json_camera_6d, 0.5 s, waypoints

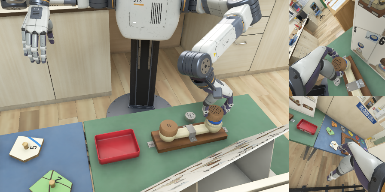R -321 -152 875, -5 75 66, -1 66 -75, 96, tips 15 -12 123, 21 106 124, 4 106 125, -13 107 122, -28 104 102. L 230 50 868, -5 75 66, -94 18 -28, 50, tips 15 -14 124, 24 -78 125, 6 -79 125, -10 -43 56, -22 -42 51. Camera 701, 5 -75 -66
{"right": {"position": [-0.321, -0.152, 0.875], "rotation": [0.999, 0.048, 0.023, -0.015, 0.658, -0.753], "gripper": 0.096, "thumb": [0.015, -0.012, 0.123], "index": [0.021, 0.106, 0.124], "middle": [0.004, 0.106, 0.125], "ring": [-0.013, 0.107, 0.122], "little": [-0.028, 0.104, 0.102]}, "left": {"position": [0.230, 0.050, 0.868], "rotation": [0.332, 0.632, -0.700, -0.942, 0.184, -0.281], "gripper": 0.050, "thumb": [0.015, -0.014, 0.124], "index": [0.024, -0.078, 0.125], "middle": [0.006, -0.079, 0.125], "ring": [-0.010, -0.043, 0.056], "little": [-0.022, -0.042, 0.051]}}

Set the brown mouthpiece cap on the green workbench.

{"right": {"position": [-0.321, -0.152, 0.875], "rotation": [0.999, 0.049, 0.023, -0.015, 0.658, -0.753], "gripper": 0.096, "thumb": [0.015, -0.012, 0.123], "index": [0.021, 0.106, 0.124], "middle": [0.004, 0.106, 0.125], "ring": [-0.013, 0.107, 0.122], "little": [-0.028, 0.104, 0.102]}, "left": {"position": [0.132, 0.025, 0.888], "rotation": [-0.050, 0.652, -0.756, -0.998, -0.069, 0.006], "gripper": 0.035, "thumb": [0.021, -0.057, 0.110], "index": [0.022, -0.057, 0.121], "middle": [0.005, -0.058, 0.119], "ring": [-0.010, -0.043, 0.056], "little": [-0.022, -0.042, 0.051]}}
